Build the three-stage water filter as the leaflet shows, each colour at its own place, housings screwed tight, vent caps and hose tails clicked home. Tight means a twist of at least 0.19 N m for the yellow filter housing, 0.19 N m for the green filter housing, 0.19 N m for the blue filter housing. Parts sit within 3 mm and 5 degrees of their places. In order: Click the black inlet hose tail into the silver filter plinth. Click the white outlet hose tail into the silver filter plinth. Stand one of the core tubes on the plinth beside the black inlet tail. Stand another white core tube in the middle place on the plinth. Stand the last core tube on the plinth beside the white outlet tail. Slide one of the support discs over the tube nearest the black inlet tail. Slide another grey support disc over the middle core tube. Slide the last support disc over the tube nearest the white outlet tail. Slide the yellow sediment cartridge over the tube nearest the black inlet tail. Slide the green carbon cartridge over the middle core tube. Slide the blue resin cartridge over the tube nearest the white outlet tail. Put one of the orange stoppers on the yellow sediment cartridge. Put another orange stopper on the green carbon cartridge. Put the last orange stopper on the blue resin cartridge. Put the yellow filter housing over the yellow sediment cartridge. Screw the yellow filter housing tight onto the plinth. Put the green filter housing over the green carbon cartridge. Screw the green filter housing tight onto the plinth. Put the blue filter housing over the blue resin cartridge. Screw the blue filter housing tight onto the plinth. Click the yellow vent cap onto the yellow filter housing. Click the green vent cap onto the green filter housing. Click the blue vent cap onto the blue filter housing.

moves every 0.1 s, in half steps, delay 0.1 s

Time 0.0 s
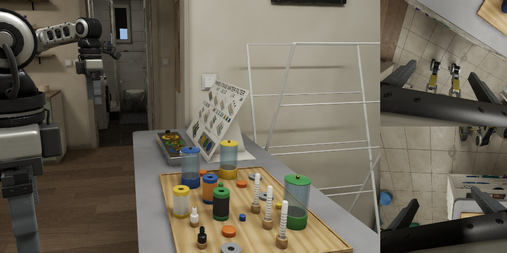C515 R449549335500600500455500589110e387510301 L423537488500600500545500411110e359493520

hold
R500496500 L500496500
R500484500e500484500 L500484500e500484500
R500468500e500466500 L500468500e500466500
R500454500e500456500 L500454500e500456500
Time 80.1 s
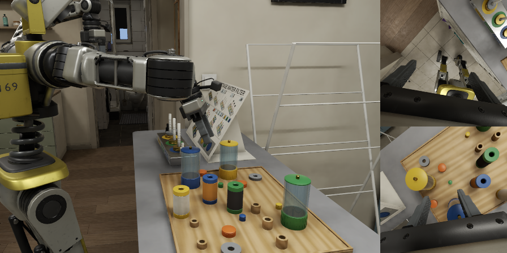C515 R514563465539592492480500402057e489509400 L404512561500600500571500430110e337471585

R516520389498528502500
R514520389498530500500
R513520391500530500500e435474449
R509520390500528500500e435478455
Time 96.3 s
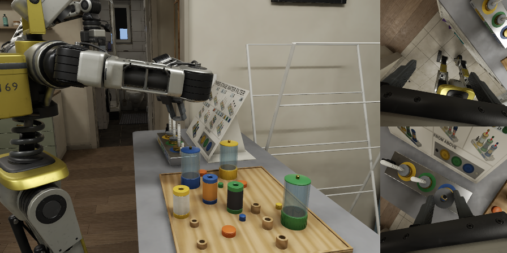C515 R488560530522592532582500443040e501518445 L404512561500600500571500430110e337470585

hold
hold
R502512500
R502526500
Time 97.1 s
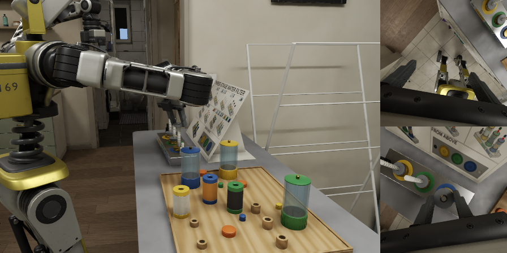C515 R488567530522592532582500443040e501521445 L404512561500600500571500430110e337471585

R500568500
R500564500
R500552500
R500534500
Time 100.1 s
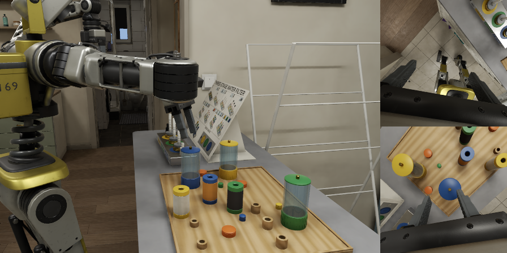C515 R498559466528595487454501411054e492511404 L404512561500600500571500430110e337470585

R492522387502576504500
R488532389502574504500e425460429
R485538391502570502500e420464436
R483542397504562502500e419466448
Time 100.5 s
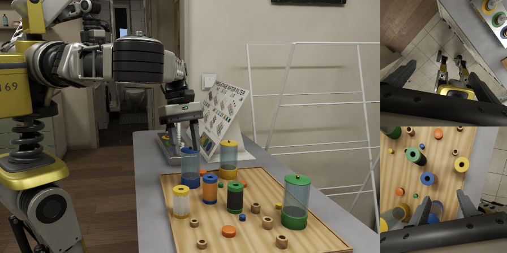C515 R496565441514596476414500450054e476502386 L404512561500600500571500430110e337470585

R482544405502552502500
R487542427500530500500
R493536455
R497522480500500500500
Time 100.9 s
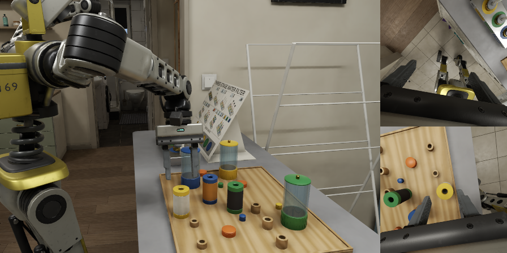C515 R493574423506597475402500479054e461495377 L404512561500600500571500430110e337470585

R498506494
hold
hold
R502528500
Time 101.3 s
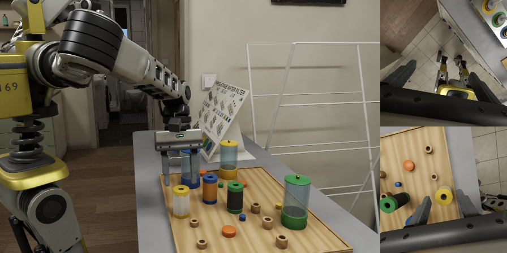C515 R493576421505597475402500479054e460494376 L404512561500600500571500430110e337470585

R502554502
R502552502
R502536500
R500518500
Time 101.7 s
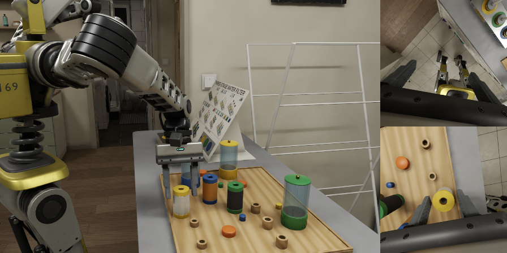C515 R493585421505597474402500478054e464495378 L404512561500600500571500430110e337470585

R500506500
hold
R500500500500500500480
hold
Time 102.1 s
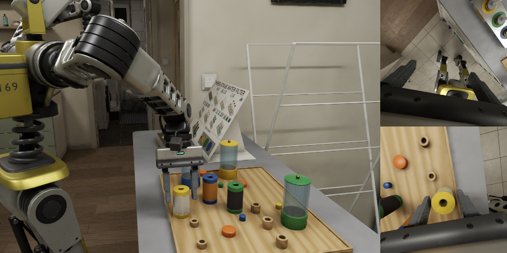C515 R493587421505597475402500478054e465496379 L404512561500600500571500430110e337470585

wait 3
R500500500500500500494
hold
hold
R500470500
R502440504500498500500
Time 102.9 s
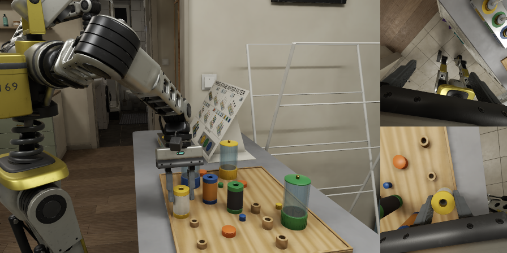C515 R493586421505597474402500478039e465496379 L404512561500600500571500430110e337470585

R507426520500490500500e483500491
R515424541500480500500e504514500
R522428560500470500500
R525436570500464500500
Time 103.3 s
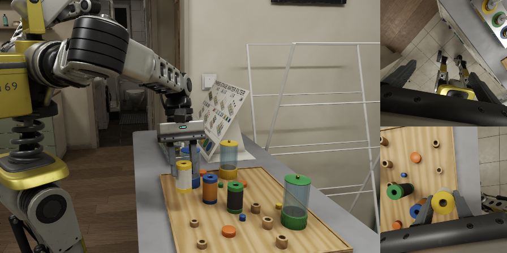C515 R495570427508597475405500468039e462496377 L404512561500600500571500430110e337470585

R525442574500462500500
R523446576500464500500
R521446576500464500500
R519450573500464500500
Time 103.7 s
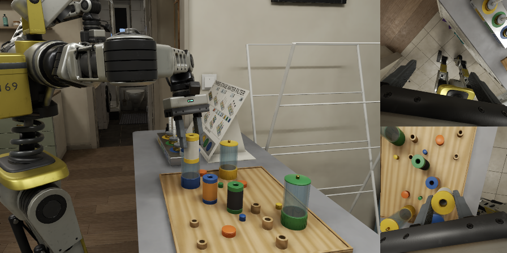C515 R500557444515597479418500443039e474501384 L404512561500600500571500430110e337470585

R517462573500464500500
R515476573500462500500
R513488573500462500500
R511496573500464500500
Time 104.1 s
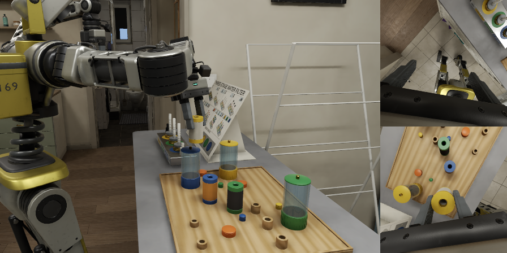C515 R504550460520597484437500422039e486507396 L404512561500600500571500430110e337470585

R509498573500464500500
R509498573500464500500e534510560
R505498573500464500500
R503498572502462498500
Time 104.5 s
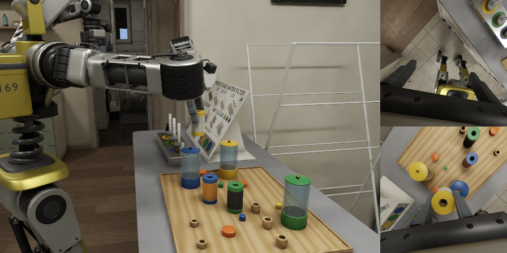C515 R505549476523597489461499408039e495510409 L404512561500600500571500430110e337471585

R501500572502462500500
R499500572500464500500
R497498572500464500500
R495498572502464500500
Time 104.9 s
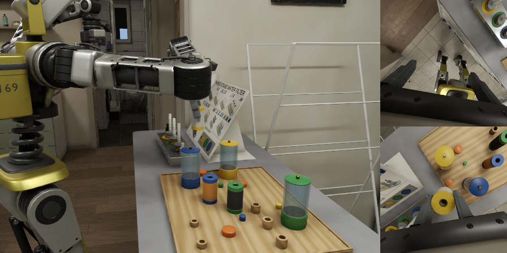C515 R505549492526597496488499401039e499512422 L404512561500600500571500430110e337471584

R493498572502464500500e511490551
R491498572500464500500e508488555
R489498571500462500500e506490553
R487500571502462500500e502498554
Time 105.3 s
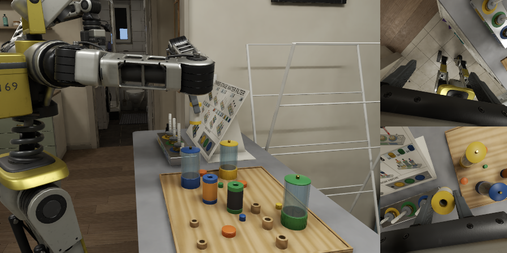C515 R504548507525597503516499401039e502511435 L404512561500600500571500430110e337470585

R487498571502464498500e500504556
R483500571500464500500e500498552
R481500569500464500500e498496552
R479496571500464500500e494502556
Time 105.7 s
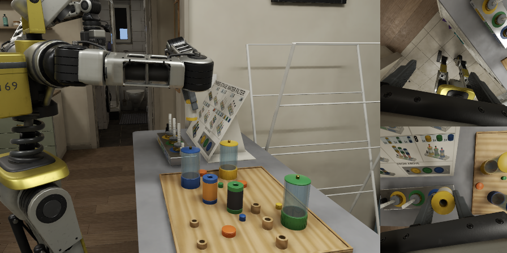C515 R500549523523597510543499409039e502511447 L404512561500600500571500430110e337470585

R477498571500464500500e492502554
R475500568502462500500
R475498568502462500500
R473498570500464500500
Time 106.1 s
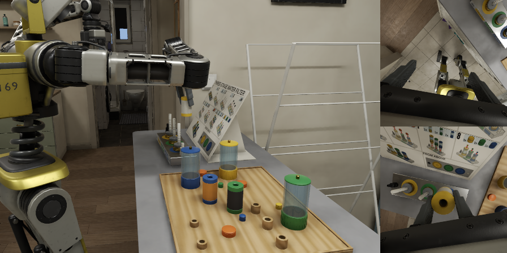C515 R495548538519597517566500425039e500511459 L404512561500600500571500430110e337470585

R469500568500464500500
R467500568502464500500
R465500568502464500500
R465500568500464500500
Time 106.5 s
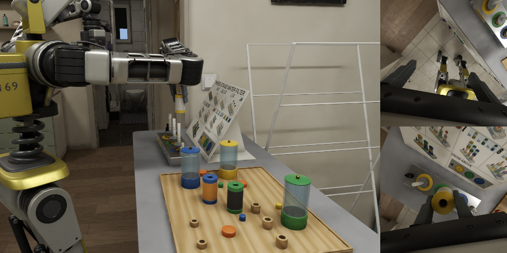C515 R489548551515597521582500443039e496510471 L404512561500600500571500430110e337470585

R461502572500470500500
R459504573502478500500
R464510560502488498500
R473516542
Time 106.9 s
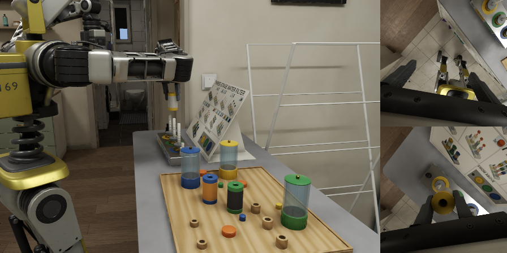C515 R479549569509597524593500464039e489509484 L404512561500600500571500430110e337470585

R487512521500500500500
hold
hold
hold
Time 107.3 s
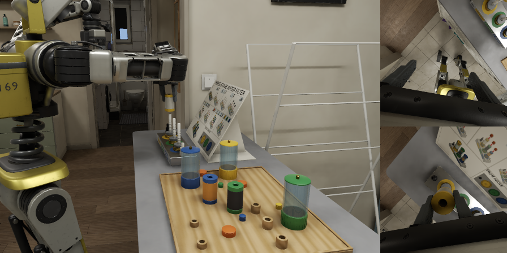C515 R477551573509597524594500465039e485510490 L404512561500600500571500430110e337470585

R500512500
R502524502
R502526502
R500520500
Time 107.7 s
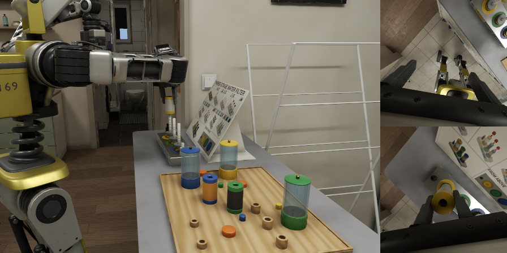C515 R477554573509597524594500465039e485511489 L404512561500600500571500430110e337470585

hold
R500504500
hold
R500500500
R500504500
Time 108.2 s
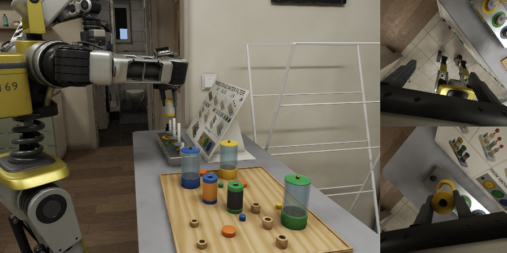C515 R477556573509597524594500465039e485513489 L404512561500600500571500430110e337470585

R500526500
R500554500
R500570500
R502572498
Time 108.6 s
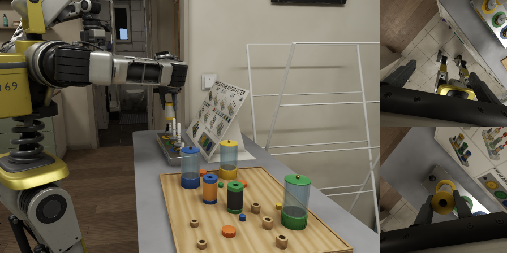C515 R477562573509597524594500465039e485515489 L404512561500600500571500430110e337470585

R500554498
R500534500500500500512
R500516500
hold
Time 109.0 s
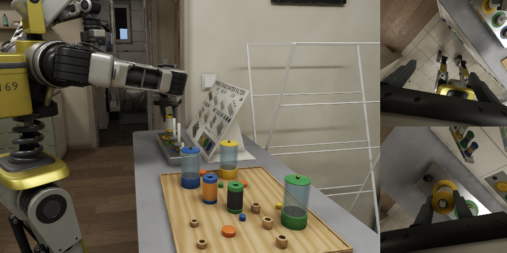C515 R477574573509597524594500465047e484521488 L404512561500600500571500430110e337470585

R500500500
hold
hold
R500462500
R500428498
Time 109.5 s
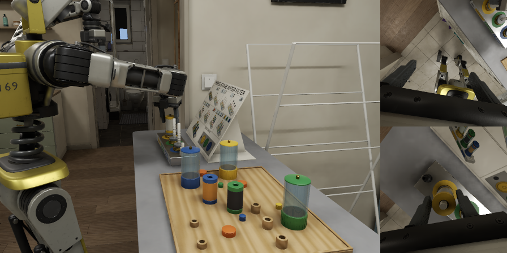C515 R477574573509597524594500465051e484522489 L404512561500600500571500430110e337470585

R505422486500504500500
R510440469500510500503
R522464441498518502500
R532486414496524504500
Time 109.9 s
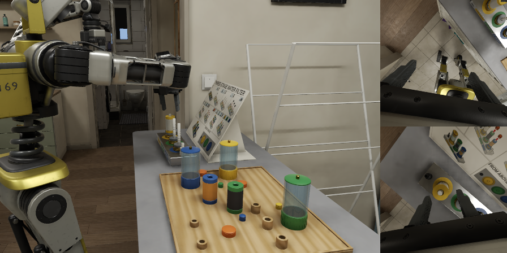C515 R478560569510597524592500461053e487515486 L404512561500600500571500430110e337470585

R535496398494528504500
R535500392494530504500
R535500392494530504500
R537502392494530504500
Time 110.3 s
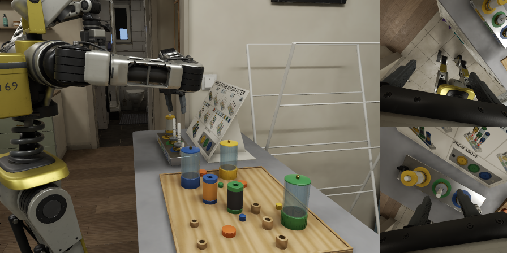C515 R487558546512598518581500441054e497515470 L404512561500600500571500430110e337470585

R537502392494530506500
R536504390496532506500
R535506392496532504500
R535508394496530506500
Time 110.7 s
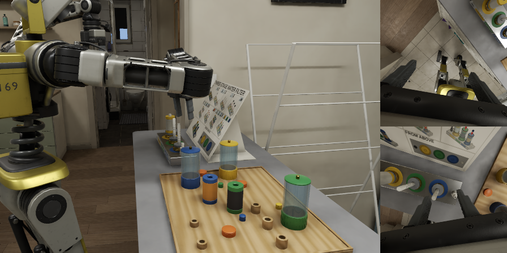C515 R495558522513598512565501424054e502515449 L404512561500600500571500430110e337470585

R535512394496530506500
R535516394496530506500
R535518394496530506500
R533518394496530506500
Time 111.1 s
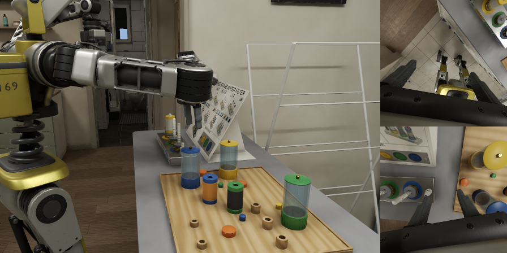C515 R503561499511599506546500411054e500515427 L404512561500600500571500430110e337470585

R533518396498530506500
R535518396498528506500
R535518394498528506500
R535516394498530506500
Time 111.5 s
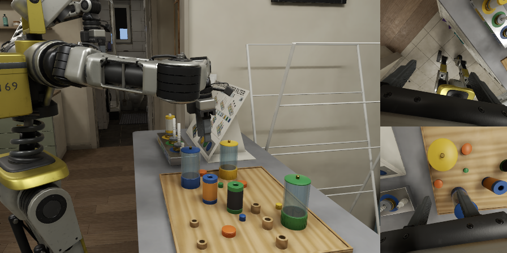C515 R510565476507600502525500403054e493512406 L404512561500600500571500430110e337470585

R533516396498530506500
R533518396500530504500
R533518396500530504500
R535516396500530506500
